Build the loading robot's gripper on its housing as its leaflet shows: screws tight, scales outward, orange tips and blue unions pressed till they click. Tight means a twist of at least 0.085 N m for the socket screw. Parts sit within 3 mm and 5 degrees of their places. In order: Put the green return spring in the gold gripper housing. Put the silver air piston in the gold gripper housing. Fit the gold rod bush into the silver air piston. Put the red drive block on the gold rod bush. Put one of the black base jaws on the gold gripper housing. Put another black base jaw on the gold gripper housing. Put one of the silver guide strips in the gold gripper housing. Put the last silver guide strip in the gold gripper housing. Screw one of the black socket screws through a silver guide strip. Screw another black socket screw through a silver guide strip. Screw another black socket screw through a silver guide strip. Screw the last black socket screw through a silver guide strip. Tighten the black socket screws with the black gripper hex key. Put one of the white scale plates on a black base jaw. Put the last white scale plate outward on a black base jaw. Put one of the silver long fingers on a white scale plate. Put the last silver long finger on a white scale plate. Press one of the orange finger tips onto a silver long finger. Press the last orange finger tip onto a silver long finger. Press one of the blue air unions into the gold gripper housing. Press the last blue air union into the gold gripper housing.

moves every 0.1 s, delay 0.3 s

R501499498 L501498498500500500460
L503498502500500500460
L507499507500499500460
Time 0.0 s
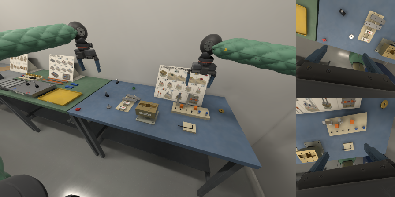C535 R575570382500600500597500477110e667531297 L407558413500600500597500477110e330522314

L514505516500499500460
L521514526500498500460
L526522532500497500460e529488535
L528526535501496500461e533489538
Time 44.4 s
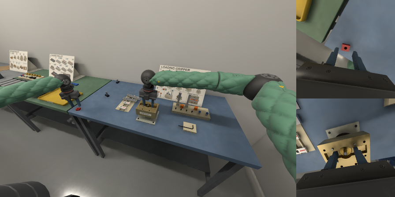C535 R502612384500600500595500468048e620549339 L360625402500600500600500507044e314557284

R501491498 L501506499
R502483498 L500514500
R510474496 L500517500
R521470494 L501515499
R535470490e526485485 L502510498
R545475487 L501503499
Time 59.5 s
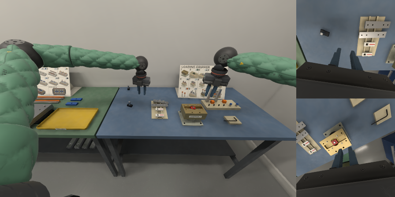C535 R594582374499600500595501470018e678541281 L489598406500600503597501476030e373522357

R547503520500498500500e501504499 L475506548504494500500
R547503521e499501502 L475507548504494500500
R547503521501499499500 L474508548504494500500
R547504521501499499500 L474509548503494500500e514511511
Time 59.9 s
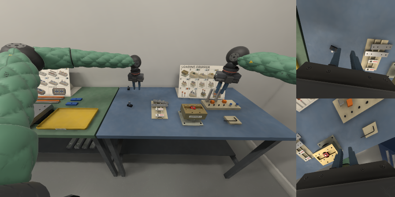C535 R615583384499600500596501472018e681542276 L477601428500600506599501485030e371525357

R546506520500499499500 L475509547503494499500e517511513
R546507520500499499500 L475509548504494499500e519513514
R543509519501499499500 L474510549504494500500e521517515
R537509516 L475511547503495500500e525517517
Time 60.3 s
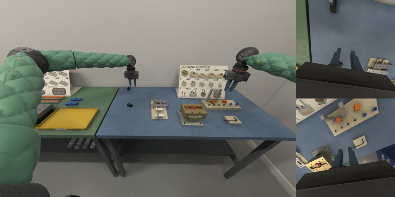C535 R636586393499600500597500474018e681543275 L466605450499599510600501494030e373528359

R525509511501499500500 L477513544503496500500e527517517
R512508506 L479513538503496500500e527519517
R504503502 L485511527e524518514
R500498499500500499500 L492509514502499500500e519514511
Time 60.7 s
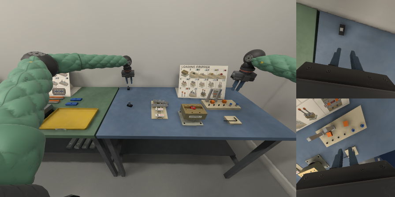C535 R656590401500600500597500475018e681545277 L455610472499599514600501503030e379533363

L497504505
R498498499
hold
hold
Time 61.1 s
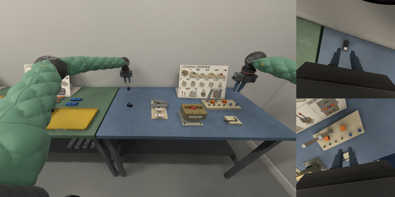C535 R660593403500600500597500476018e680546277 L448616484498599516600500507030e384538366

hold
hold
R498497499
R497497499
